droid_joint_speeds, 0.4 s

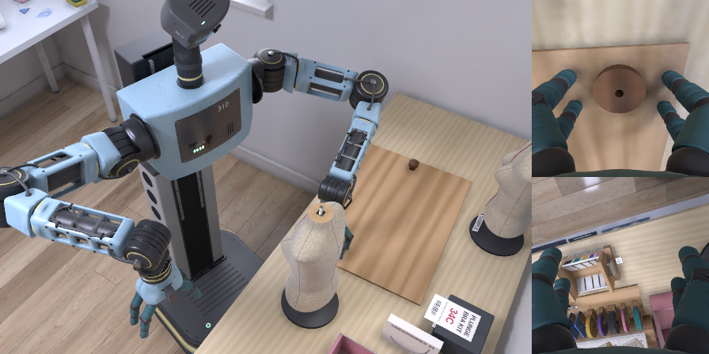R joints -23 111 31 113 110 -88 -57, 409 -346 1053, 0 0 -100, 0 100 0, 112, tips 19 -66 131, 19 66 131, -19 66 131, -19 -66 131. L joints 83 43 -106 109 77 -73 83, 419 147 825, 0 0 -100, -97 -26 0, 84, tips 18 49 131, 19 -51 131, -19 -51 131, -19 50 131. Torso joints 691. Base. Camera 924 -525 1996, -51 45 -74, 66 75 0

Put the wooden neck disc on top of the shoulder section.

[0.00, 0.00, 0.00, 0.00, 0.00, 0.00, 0.00, 0.00, 0.000, 0.000, 0.000, 0.000, 0.000, 0.000, 0.000, 0.000, 0.000, 0.000, 0.000, 0.000, 0.00, 0.00, 0.00, 0.00, 0.00, 0.00, 0.00, 0.36, 0.000, -0.015, 0.000, 0.000, 0.010, 0.000, 0.000, 0.010, 0.000, 0.000, -0.013, 0.000, 0.000, 0.000, 0.000, 0.000]
